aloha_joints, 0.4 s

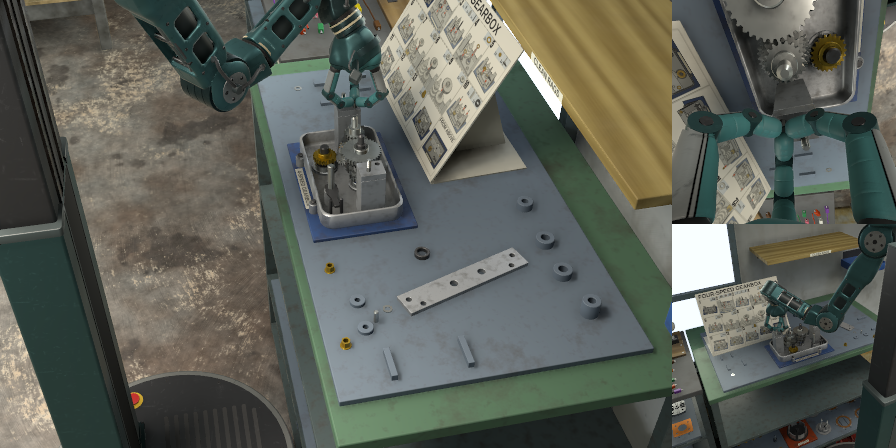R joints -39 18 94 -39 -101 -112, 442 205 988, 0 2 -100, -75 66 1, 4, tips 0 -12 136, 9 5 136, -7 4 136. Torso joints 829. Base. Camera 151 -1169 1941, 14 73 -66, 98 -19 -1
[-0.675, 0.321, 1.646, -0.687, -1.759, -1.946, 0.02, 0.000, -0.012, 0.136, 0.009, 0.005, 0.136, -0.007, 0.004, 0.136, 0.829, 0.000, 0.000, 0.000]

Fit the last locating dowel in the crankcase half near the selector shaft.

[-0.676, 0.321, 1.650, -0.688, -1.765, -1.950, 0.10, 0.000, -0.016, 0.136, 0.014, 0.008, 0.136, -0.013, 0.008, 0.136, 0.829, 0.000, 0.000, -0.001]
